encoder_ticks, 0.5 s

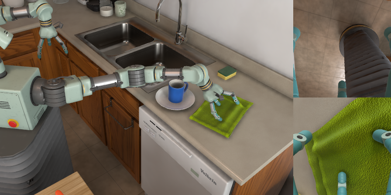R joints 82 52 77 49 93 72 -29, 232 -953 38, 0 -65 -76, 0 76 -65, 110, tips 0 -63 146, 56 32 147, -53 31 147. L joints 112 9 -91 82 -108 117 -56, 489 -13 130, 0 0 -100, 0 -100 0, 142, tips 0 82 147, 71 -41 147, -71 -41 147. Torso joints 285. Camera -857 -703 936, 78 9 -62, 12 -99 1
2985,2639,2922,2603,3104,2866,1714,110,0,-63,146,56,32,147,-53,31,147,3322,2152,1011,2978,816,3381,1413,142,0,82,147,71,-41,147,-71,-41,147,285

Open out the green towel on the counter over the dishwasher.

3032,2646,2973,2605,3203,2894,1409,112,0,-63,146,53,34,146,-56,35,146,3322,2151,1011,2977,816,3382,1413,142,0,82,147,71,-41,147,-71,-41,147,285
